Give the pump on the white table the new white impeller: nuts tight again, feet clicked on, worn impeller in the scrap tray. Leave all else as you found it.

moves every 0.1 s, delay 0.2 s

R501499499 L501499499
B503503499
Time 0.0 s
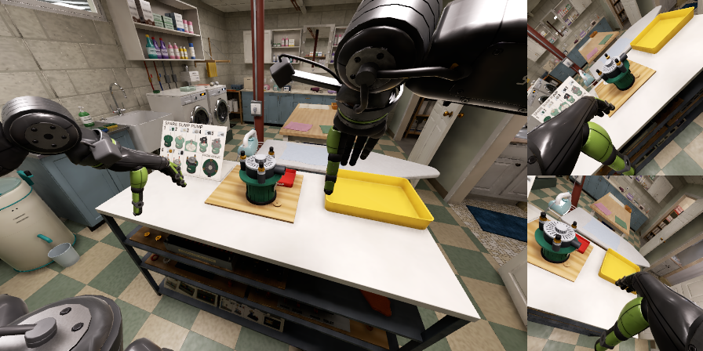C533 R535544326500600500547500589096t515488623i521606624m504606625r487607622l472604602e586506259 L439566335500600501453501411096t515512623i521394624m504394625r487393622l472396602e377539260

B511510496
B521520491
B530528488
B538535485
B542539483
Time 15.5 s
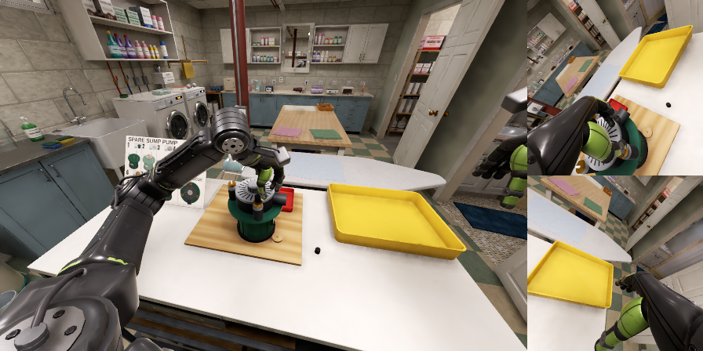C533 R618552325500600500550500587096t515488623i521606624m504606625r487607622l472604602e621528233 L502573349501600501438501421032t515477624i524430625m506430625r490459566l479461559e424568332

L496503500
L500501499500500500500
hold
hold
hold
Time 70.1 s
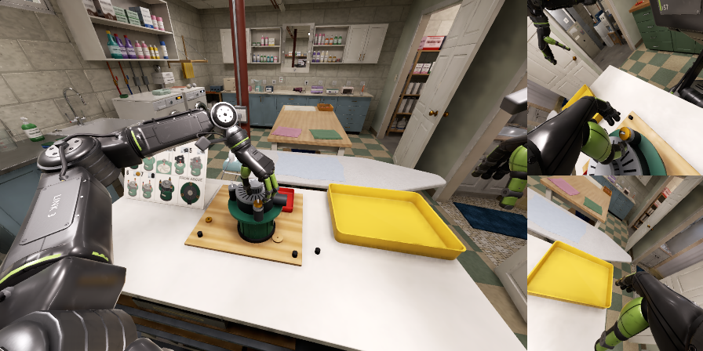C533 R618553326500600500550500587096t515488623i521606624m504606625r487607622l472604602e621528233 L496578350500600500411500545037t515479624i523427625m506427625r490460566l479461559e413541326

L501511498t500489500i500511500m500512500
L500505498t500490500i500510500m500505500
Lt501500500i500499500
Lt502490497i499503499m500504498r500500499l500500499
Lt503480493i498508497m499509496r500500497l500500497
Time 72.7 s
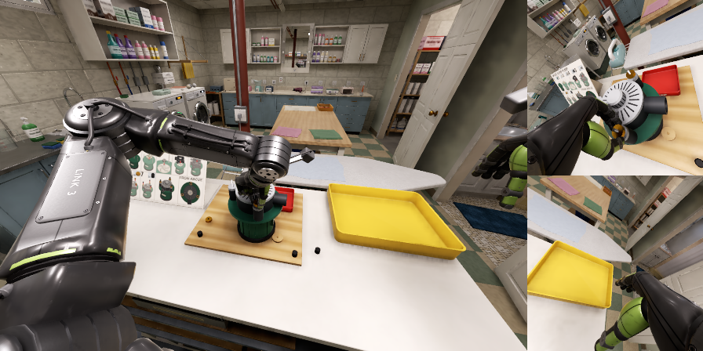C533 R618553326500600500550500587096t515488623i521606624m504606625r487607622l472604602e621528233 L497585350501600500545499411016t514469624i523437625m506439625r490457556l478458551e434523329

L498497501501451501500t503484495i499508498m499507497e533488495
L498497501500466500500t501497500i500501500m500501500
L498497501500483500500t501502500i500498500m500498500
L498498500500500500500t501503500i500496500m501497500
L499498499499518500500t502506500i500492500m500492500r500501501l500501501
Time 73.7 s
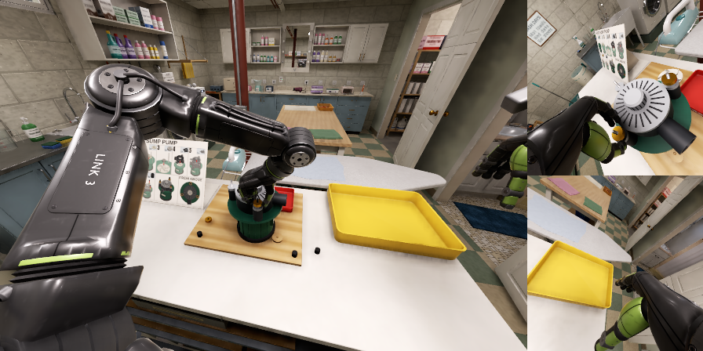C533 R618553325500600500550500587096t515488623i521606624m504606625r487607622l472604602e620528233 L496584350500600500585500448033t515478624i523430625m506429625r490458558l478460552e446513325

L500500499500554500500r500501503l500500503
L500500498499554500500r500500502l500500502
L500499498499554500500r500500501e446538491
L500499499500551499500
L499500500500548499500l501501501
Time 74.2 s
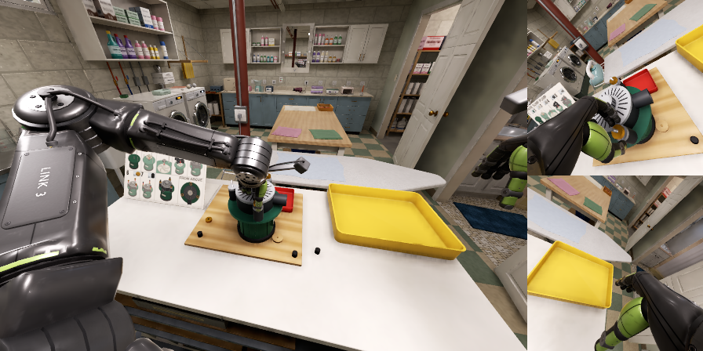C533 R618553326500600500550500587096t515488623i521606624m504606625r487607622l472604602e621528233 L497585350500600500497500400033t515477624i523430625m506429625r490460565l478460558e420521322

L500500499500545499500
L500499499499542499500e484516493
L500499500499540499500
L500499500500540500500e499515504
L500500500500542500500e506518510
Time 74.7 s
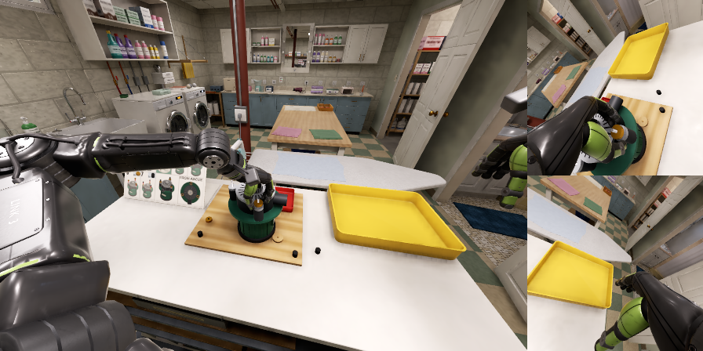C533 R618552326500600500550500587096t515488623i521606624m504606625r487607622l472604602e621528233 L497584349500600501425500434033t515477624i523430625m506429625r490460566l479461560e403537317

L499499500499545500500e514520516
L499499499500549500500t500499500m500501500
L500499499500543500500t500488500i501511500m500512500
L501498499500529500500
L501498498500511500500t500495500i500505500m500505500
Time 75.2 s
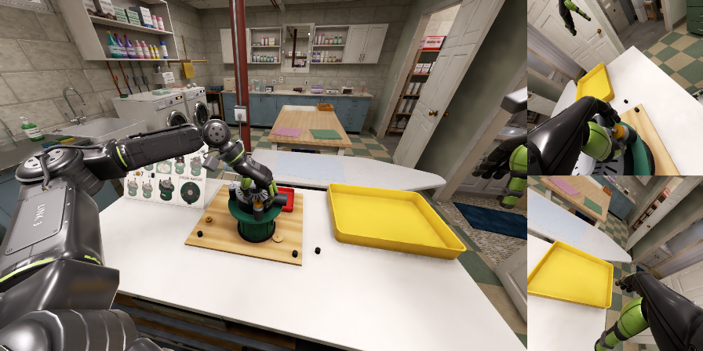C533 R618552326500600500550500587096t515488623i521606624m504606625r487607622l472604602e621528233 L497584350500600500402500518032t515477624i523430625m506429625r490460566l479461560e407545323

L500499498500494500500t501492497i499501499m500502498r500500499l500500499
L499499498500477500500t501481493i498505497m500506496r500500497l500500497
L499499499501461500500t503472489i498510496m499510494
L500499498501454500500t503475490m499511495r500500497l501500497
L501498498500454500500t504475491i498512496m499512495r500500497l501499497
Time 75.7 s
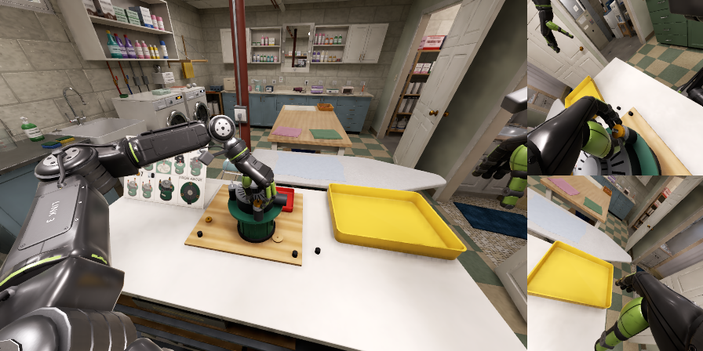C533 R618552325500600500550500587096t515488623i521606624m504606625r487607622l472604602e621528233 L497584350500600500404500527018t514470624i524437625m506437625r490460565l479461559e409546324

L502498498500455499500t504476491r500500497
L502498499501456500500r500500497l500500498
L501498499500457500500r500500497l500500498e509487504
L501498499500455500500
L501498499501452501500
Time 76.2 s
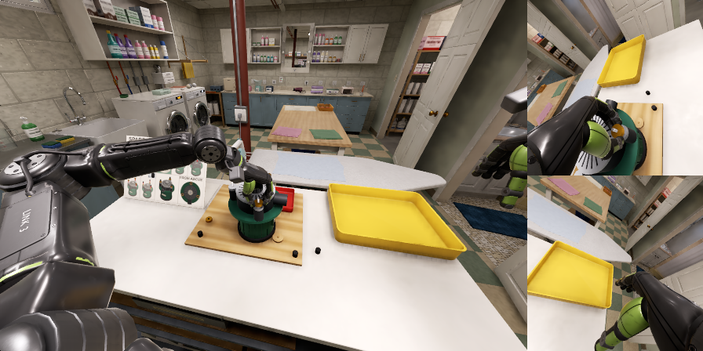C533 R618552326500600500550500587096t515488623i521606624m504606625r487607622l472604602e621528233 L497584350500600500416500445016t514469624i524437625m505438624r490460560l479460554e402545319

L500498499501449501500r500499498l500499499
L500498500501447501500e545475520
L500498500501445501500
L500497500501444501500r499499499l500499499e555475515
L499497500500445501500e555465505
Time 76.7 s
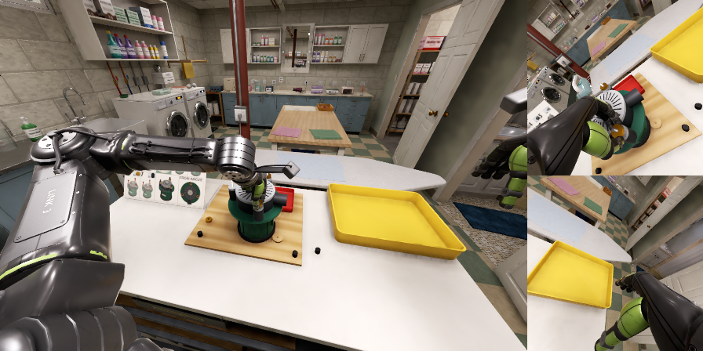C533 R618553326500600500550500587096t515488623i521606624m504606625r487607622l472604602e621528233 L497585349501600500492500400016t514469624i524437625m505438624r491459557l479460552e417535326

L498497501500445501500e553460496
L498497501501444501500r500498499e549466492
L498496501501443501500e544479494
L498496501500448501500t503483495i499507498m500507498r500499500e534488496
L497496501500463501500t501496499i500502499m500502499r500501500e522495498
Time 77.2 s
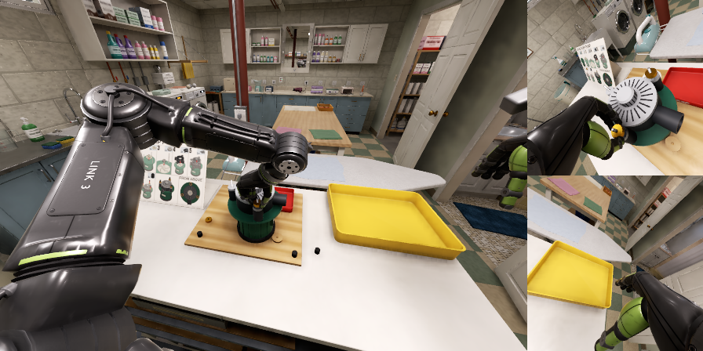C533 R618553326500600500550500587096t515488623i521606624m504606625r487607622l472604602e621528233 L497585350501600501582499443016t514469624i524438625m505438624r490458556l478459551e443518328

L497496500500479500500t500502500i500499500m500499500
L498497500500491500500t501503500i500496500m500497499r500501500
Lt502507500i500492501m500494500r500501501l500500501
Lt502506500m501493500r500501504l500500503
Ll500501503
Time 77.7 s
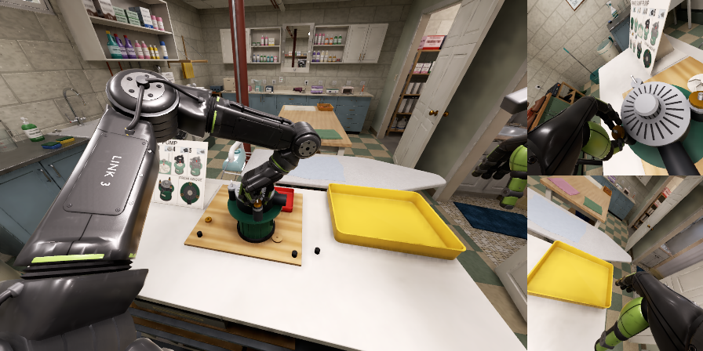C533 R618553325500600500550500587096t515488623i521606624m504606625r487607622l472604602e621528233 L497584350500600501600500498021t513472624i524436625m505436625r490458556l478459551e453515327

Lt501501500m501498500r500501506l501502505
Ll500501503
L498499498r500500504l500500503
Lr500500502l500500502
Lr500500502
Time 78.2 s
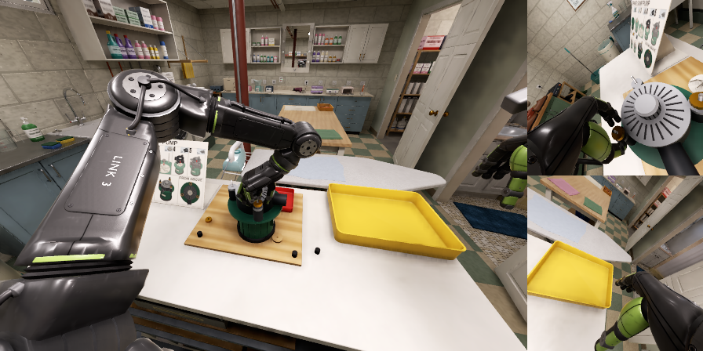C533 R618553325500600500550500587096t515488623i521606624m504606625r487607622l472604602e621528233 L497584350500600501600500498033t515478624i524430625m506429625r490460563l478460556e453515327

Lr500500502
Ll501500501
hold
L499499499500505500500
L499500499500512500500l500501501
L499499499500527500500
L499499499499544500500
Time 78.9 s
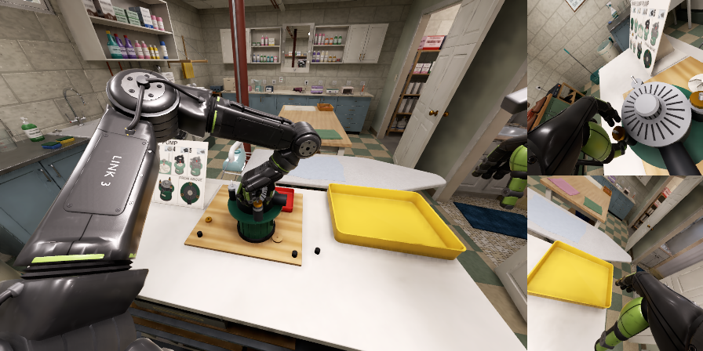C533 R618553325500600500550500587096t515488623i521606624m504606625r487607622l472604602e621528233 L496584349500600501600500497033t515477624i524430625m506429625r490460566l479460559e453515327

L499499499499552500500e471497495
L499500499500554500500
L499500498500555500500e457505494
L499500498499555500500
L499500499499554500500
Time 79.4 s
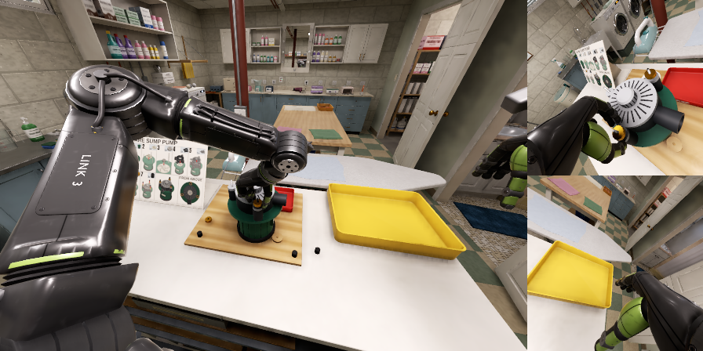C533 R618553325500600500550500587096t515488623i521606624m504606625r487607622l472604602e621528233 L497584350500600500566500425033t515477624i524430625m506429625r490460566l479461560e440514325

L500500499500554499500e446527489
L500500499500553499500
L499500498499550499500
L499499499499547499500
L500499500500544499500e479520491
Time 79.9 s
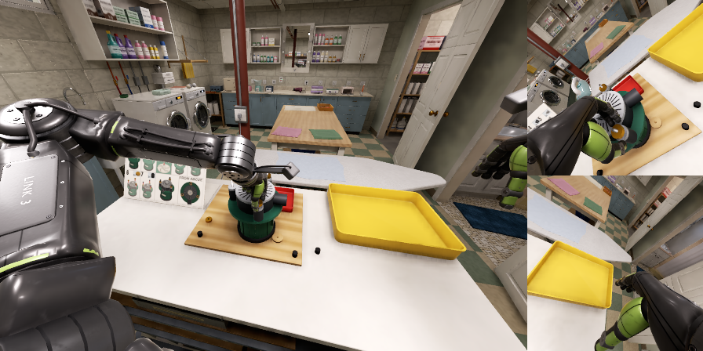C533 R618553326500600500550500587096t515488623i521606624m504606625r487607622l472604602e621528233 L497584349500600500470500405033t515477624i524430625m506429625r490460566l479461560e412526320

L501499500500542499500e488519497
L500499500500541500500e495521503
L499500500499540500500e502521508
L499499499499541500500e509521513
L500499499500546500500e517519518
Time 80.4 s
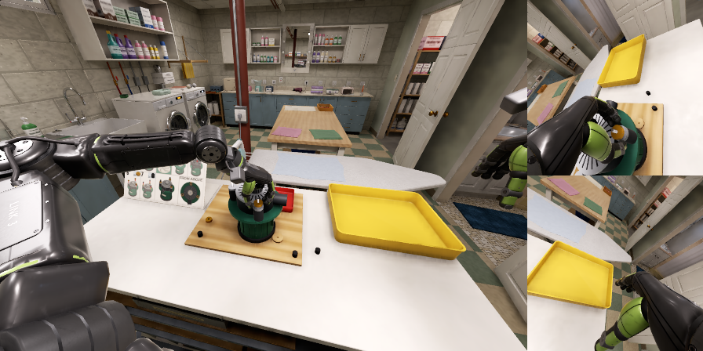C533 R618553326500600500550500587096t515488623i521606624m504606625r487607622l472604602e621528233 L497584350499600501409500459033t515477624i524429625m506429625r490460566l479461560e402539317

L500499499500548500500t500495500i500506500m500505500
L500499499500538499500t500489500i500512500m500511500
L501498499500522499500t500489500m500511500
L500498498500504500500t500497499i499502499m500501499r500500499l500500499
L499499498500487501500t500491497i499502498m500501498r500500498l500499498
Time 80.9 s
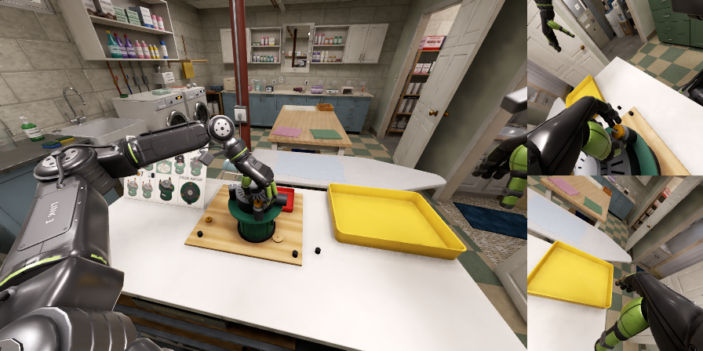C533 R618553326500600500550500587096t515488623i521606624m504606625r487607622l472604602e621528233 L497584349500600500407500537023t515473624i524435626m506434625r490460566l479461560e410546325

L499499499500470501500t501483494i498505497m500504497r500500497l501500497
L500499499501457500500t502482494i499507497m500507497r500500497l501499497
L500499499501453499500t502483495i499508498m499509497r500500497
L501498499501454499500t502482494i499509497m499510496r500500497l500500498e488494489
L501498499500456500500r500500497l500500498
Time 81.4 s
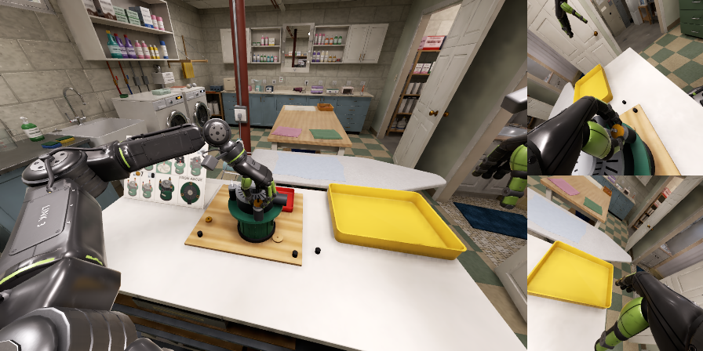C533 R618552325500600500550500587096t515488623i521606624m504606625r487607622l472604602e621528233 L496584349499600500400499503017t515469623i524438624m507436624r490460563l479461557e405546321

L500499499500456500500r500500497l500500498
L500499499500455500500i498508498r500500497l500499498
L500498499500454500500
L499498499501451500500r500499498l500499498e529479516
L499498500501449500500
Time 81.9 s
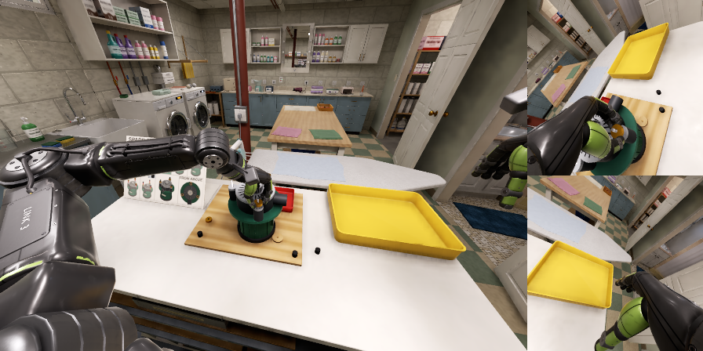C533 R618553326500600500550500587096t515488623i521606624m504606625r487607622l472604602e621528233 L497584349500600500431500427017t515469624i524438624m506436624r491460559l479460554e404543320

L499498500500447501500
L499498500500445501500r499499499l500499499e553479519
L498498500501444500500e554470510
L498498500501445500500e552460499
L497497500501445501500m500509497r500498499e550461493
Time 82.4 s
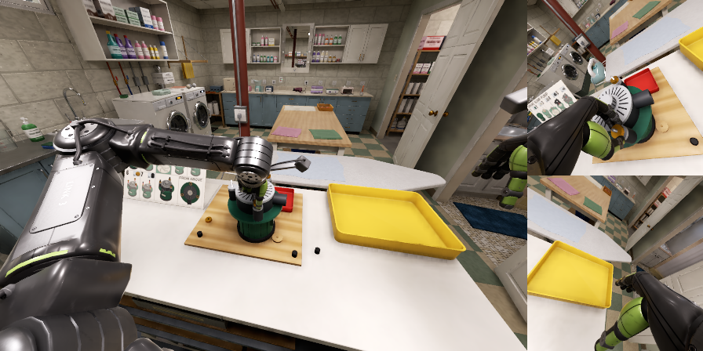C533 R618553326500600500550500587096t515488623i521606624m504606625r487607622l472604602e621528233 L497585349500600500522500402017t515469624i524438625m506436624r490459557l478459552e425532329

L497497500501445500500e544473493
L497497500501444500500m500508497e538482494
L497497500500455500500t500491498i499504499m500504498r500501500
L497497499500471499500t501500500i500499500m500500499
L497497499500489499500t501502500i500497500m500498500
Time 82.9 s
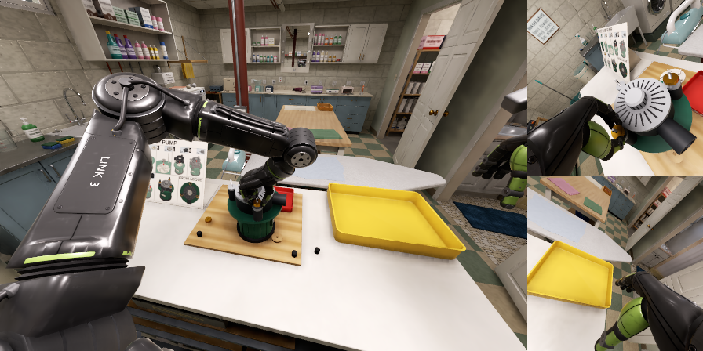C533 R618553325500600500550500587096t515488623i521606624m504606625r487607622l472604602e620528233 L496585349500600501595501470017t515470624i523439625m506437625r490457556l478458551e449515327

L498498499500506499500t501503500i500495500m500496500
L499499499499525500500t500504499i500493500m500493500r500501502l500501502e493496497
L499500499499542500500t500505499i500494500m500495500r500501506l500501503
L499501499499552500500t499504500r500501506l501502506
L499500499499555500500t500501501m500499501r500501503l500501504e464500495
